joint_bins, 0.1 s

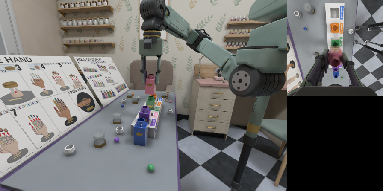R joints 67 114 -64 119 -57 99 -30, 582 3 181, 0 0 -100, -100 1 0, 35. Torso joints 556. Base. Camera 497 505 263, 21 -94 -28, -97 -22 1

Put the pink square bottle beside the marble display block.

124 126 122 134 123 121 133 0 127 128 128 128
